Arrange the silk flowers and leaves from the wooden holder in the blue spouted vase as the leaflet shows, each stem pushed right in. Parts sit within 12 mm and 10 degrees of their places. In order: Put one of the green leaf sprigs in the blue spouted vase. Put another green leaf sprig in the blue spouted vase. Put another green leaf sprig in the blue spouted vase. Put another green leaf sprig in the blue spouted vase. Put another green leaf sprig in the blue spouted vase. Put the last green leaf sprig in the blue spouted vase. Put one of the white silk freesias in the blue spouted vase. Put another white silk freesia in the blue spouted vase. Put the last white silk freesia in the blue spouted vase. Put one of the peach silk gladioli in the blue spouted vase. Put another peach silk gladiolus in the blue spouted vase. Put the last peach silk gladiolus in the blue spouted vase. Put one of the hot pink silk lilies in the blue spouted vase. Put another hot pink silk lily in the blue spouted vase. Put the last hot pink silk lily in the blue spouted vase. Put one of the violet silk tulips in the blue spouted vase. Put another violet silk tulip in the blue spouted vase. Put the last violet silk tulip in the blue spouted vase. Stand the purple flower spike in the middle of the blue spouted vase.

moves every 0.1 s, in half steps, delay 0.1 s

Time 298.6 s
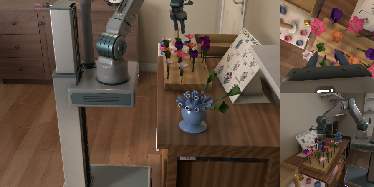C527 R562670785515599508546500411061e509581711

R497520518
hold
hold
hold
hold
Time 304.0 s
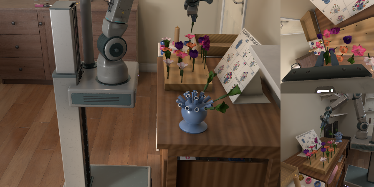C527 R576637734518579558475561425020e497553663

R507486392534532528500
R506488391533530529500
R504492390530530531500
R499494391527528533500
R497496390522528536500
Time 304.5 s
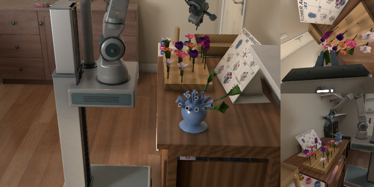C527 R577634706519564574440567457020e492551653

R494498388515528537500
R492502388512528538500
R487504388510528537500
R486508387506528535500
R484510386505528535500
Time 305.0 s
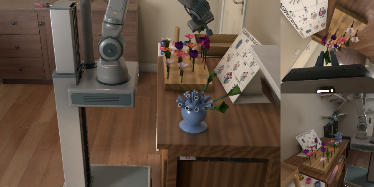C527 R575634676519560578413547485020e492551647

R483510388505528533500
R480512389505530533500
R476516389504530532500
R473518390503530529500
R473520390503532528500
